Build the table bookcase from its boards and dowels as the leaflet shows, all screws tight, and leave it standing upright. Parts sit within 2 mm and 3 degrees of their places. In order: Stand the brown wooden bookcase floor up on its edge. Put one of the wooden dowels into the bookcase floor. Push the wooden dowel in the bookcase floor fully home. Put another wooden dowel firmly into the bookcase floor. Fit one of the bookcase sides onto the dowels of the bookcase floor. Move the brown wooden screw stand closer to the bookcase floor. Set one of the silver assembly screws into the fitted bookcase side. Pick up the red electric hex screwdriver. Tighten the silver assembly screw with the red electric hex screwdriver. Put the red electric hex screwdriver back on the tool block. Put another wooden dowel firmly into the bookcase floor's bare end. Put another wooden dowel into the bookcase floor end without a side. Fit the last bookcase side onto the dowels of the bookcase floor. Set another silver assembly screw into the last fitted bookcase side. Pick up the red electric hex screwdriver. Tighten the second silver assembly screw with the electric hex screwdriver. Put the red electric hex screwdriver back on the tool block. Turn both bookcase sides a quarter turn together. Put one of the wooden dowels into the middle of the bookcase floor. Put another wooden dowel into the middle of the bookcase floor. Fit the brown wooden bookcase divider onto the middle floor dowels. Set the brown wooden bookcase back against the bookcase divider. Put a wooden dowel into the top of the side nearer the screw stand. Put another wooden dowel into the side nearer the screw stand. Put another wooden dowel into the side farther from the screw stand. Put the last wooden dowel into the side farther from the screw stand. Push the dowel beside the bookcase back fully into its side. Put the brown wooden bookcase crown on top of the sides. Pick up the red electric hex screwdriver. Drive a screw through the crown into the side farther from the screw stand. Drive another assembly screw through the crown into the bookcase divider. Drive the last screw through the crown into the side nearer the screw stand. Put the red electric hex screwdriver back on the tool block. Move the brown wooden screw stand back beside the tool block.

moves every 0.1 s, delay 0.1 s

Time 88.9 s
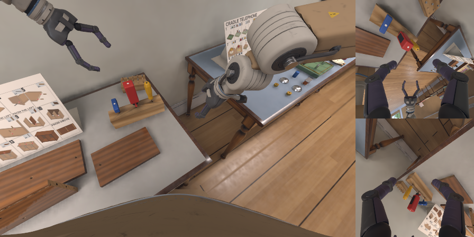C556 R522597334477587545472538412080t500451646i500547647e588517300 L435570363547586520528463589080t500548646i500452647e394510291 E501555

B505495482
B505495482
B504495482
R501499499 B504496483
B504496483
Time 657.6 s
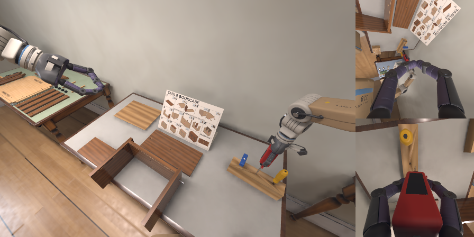C545 R601646333493599490433488427035t500476645i500527646e608548293 L436563350571567521504466594000t500512645i500497645e381530283 E500544

R478486492487513508500 Lt500498499i500503499
R478486491487513508500 Lt500494497i500509495
R477486491488513508500e465508514 Lt500492497i500512494
R477485492489513508500e470507509 Lt500495498i500507496
R477484491488513508500e477504507 Lt500501501i500499501
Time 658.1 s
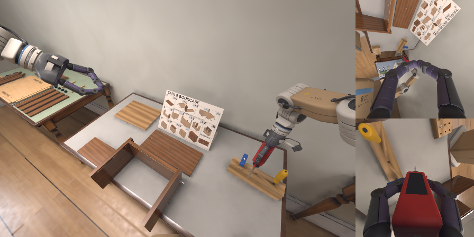C545 R589639330474592472422463450035t500476645i500527646e594551299 L436563350571567521504466594000t500511644i500499644e381531283 E500544

R477485490488512508500e485502504
R478485489487512508500e490502502 Lt500501500
R479486489488513508500e495503501 Lt500498499i500502499
R479486490488513508500e500502500 Lt500494497i500508495
R478486490488513508500e501503498 Lt500492496i500512493
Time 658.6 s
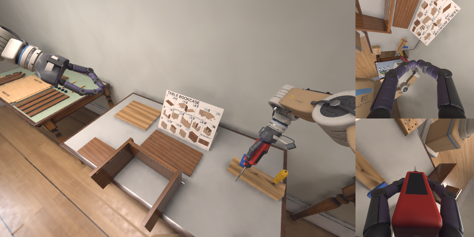C545 R577632326454580461420444480035t500476645i500527646e590551300 L436564350571567521504466594000t500512645i500497645e381531283 E500544

R478486490488513508500e503502499 Lt500495498i500507496
R479486490488512508500e505502497 Lt500501501i500499501
R478486491488512509500
R478486491489513508500 Lt500501500
R478486491488514508500e511504497 Lt500498499i500502499
